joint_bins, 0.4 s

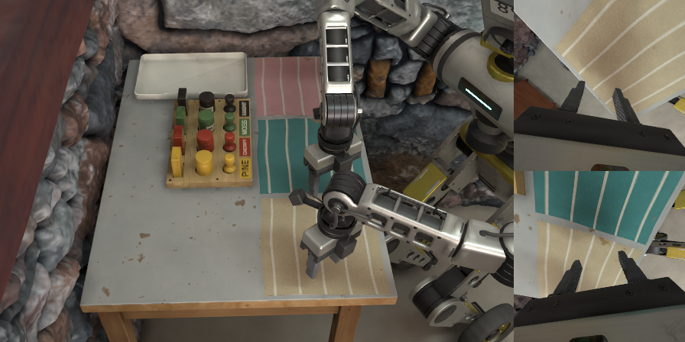R joints 129 15 -129 100 -53 63 -29, 420 -62 76, 0 0 -100, -100 -3 0, 67. L joints 91 23 -85 77 87 -92 -27, 534 96 63, 8 -3 -100, -98 -17 -7, 52. Torso joints 232. Base. Camera 940 581 1004, -32 -60 -74, -88 48 0

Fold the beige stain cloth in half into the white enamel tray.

115 126 128 119 120 127 171 134 125 125 126 121 131 126 67 120 128 128 128 128
